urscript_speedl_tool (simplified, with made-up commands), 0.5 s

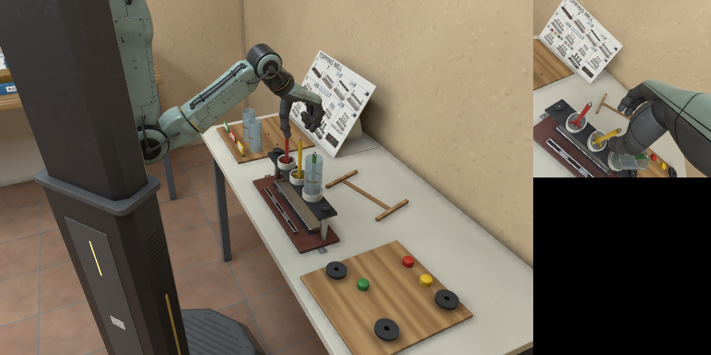R 82 611 1104, 0 100 -1, 85 0 53, 58, tips 19 18 149, 30 95 150, 8 95 150, -13 48 80. Base. Camera 898, -1 58 82, 100 2 0

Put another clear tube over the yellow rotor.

speedl(in_tool([0.222, 0.044, 0.017, 0.00, 0.00, -0.37]), a=5)
rq_move(125)
set_thumb([0.000, 0.000, 0.000])
set_index([0.000, 0.000, 0.000])
set_middle([0.000, 0.000, 0.000])
set_ring([0.000, 0.000, 0.000])
set_base([0.000, 0.000, 0.000])
